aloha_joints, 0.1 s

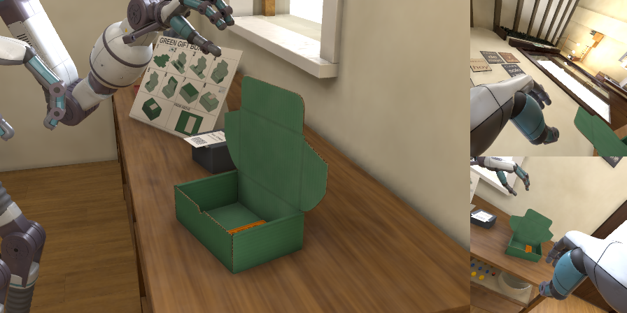R joints -2 45 37 135 68 -73 -5, 478 -428 300, 22 8 -97, 91 34 24, 48, tips 22 24 153, 29 92 155, 5 92 154. L joints 33 10 -19 124 -150 39 157, 697 -28 369, 78 -36 -51, -30 49 -82, 58, tips 21 -19 153, 30 -97 155, 6 -97 155. Torso joints 514. Base. Camera 895 -1093 535, -14 91 -38, 99 15 -1
[0.568, 0.180, -0.325, 2.167, -2.627, 0.676, 2.738, 0.49, 0.021, -0.019, 0.153, 0.030, -0.097, 0.155, 0.006, -0.097, 0.155, -0.041, 0.794, 0.653, 2.362, 1.190, -1.281, -0.085, 0.40, 0.022, 0.024, 0.153, 0.029, 0.092, 0.155, 0.005, 0.092, 0.154, 0.514, 0.000, 0.000, 0.000]

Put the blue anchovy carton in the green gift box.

[0.552, 0.194, -0.308, 2.165, -2.588, 0.655, 2.703, 0.49, 0.021, -0.018, 0.153, 0.030, -0.098, 0.155, 0.006, -0.098, 0.154, -0.041, 0.793, 0.653, 2.362, 1.190, -1.281, -0.085, 0.40, 0.021, 0.024, 0.153, 0.030, 0.092, 0.155, 0.005, 0.092, 0.154, 0.515, 0.000, 0.000, 0.000]
